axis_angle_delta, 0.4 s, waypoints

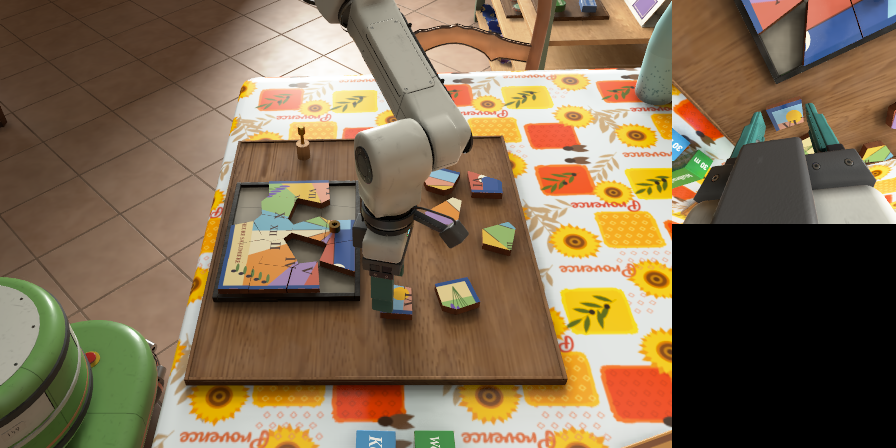R 755 -139 53, 0 0 -100, 25 97 0, 60. Base. Camera 730 -780 759, -5 74 -68, 100 3 -4

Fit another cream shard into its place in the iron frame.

position: 0.1 -0.1 -0.9; rotation: 0.22 -0.51 -0.83 0.3
base: 0.0 0.0 0.0
